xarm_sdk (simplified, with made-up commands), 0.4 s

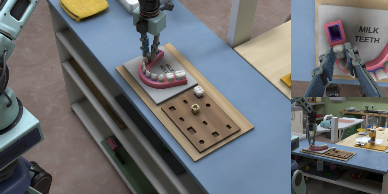R 612 16 71, 0 1 -100, 14 -99 -1, 23. Base. Camera -233 -851 1239, 45 48 -76, 71 -70 -2
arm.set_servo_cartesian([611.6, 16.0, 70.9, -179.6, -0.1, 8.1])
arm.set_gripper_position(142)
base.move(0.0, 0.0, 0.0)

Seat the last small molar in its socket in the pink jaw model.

arm.set_servo_cartesian([610.6, 15.9, 70.9, -179.5, 0.0, 8.1])
arm.set_gripper_position(235)
base.move(-0.1, 0.0, 0.0)
